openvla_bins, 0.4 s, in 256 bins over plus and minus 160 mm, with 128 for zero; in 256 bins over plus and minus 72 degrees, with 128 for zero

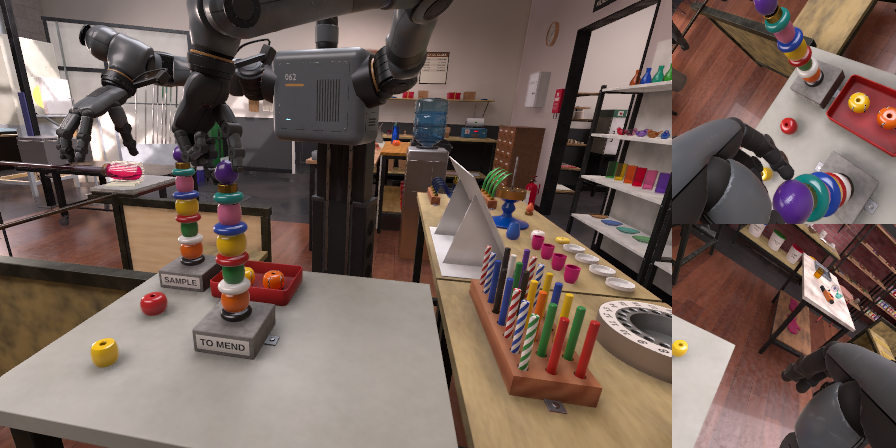R -475 -148 718, -3 95 31, -43 27 -86, 96, tips 17 -13 122, 29 106 123, 6 107 125, -18 107 121. L -179 -85 547, 30 95 5, 83 -24 -51, 27, tips 17 -16 123, 26 -76 125, 6 -44 75, -13 -40 67. Camera 401, 3 -95 -31

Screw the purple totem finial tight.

128 128 128 128 128 128 255 128 128 128 128 128 128 128 128 128 128 128 128 129 128 126 129 77 112 72 128 128 128 128 128 128 128 128 128 128 128 128
